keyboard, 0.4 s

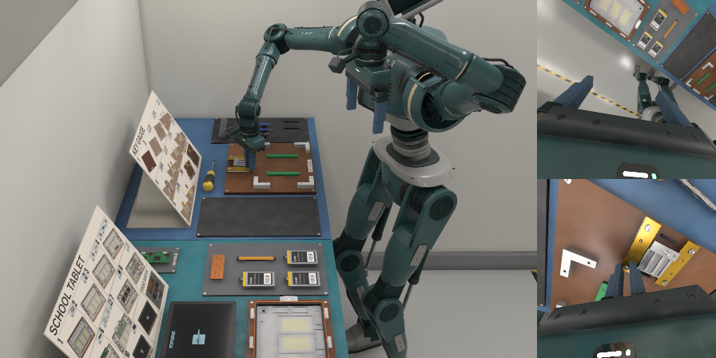R -66 1074 1803, 0 100 0, -62 0 78, 12. L 202 588 1192, 0 100 0, -34 0 94, 110. Base. Camera 1109, 0 53 85, 100 0 0

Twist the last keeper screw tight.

R> q47
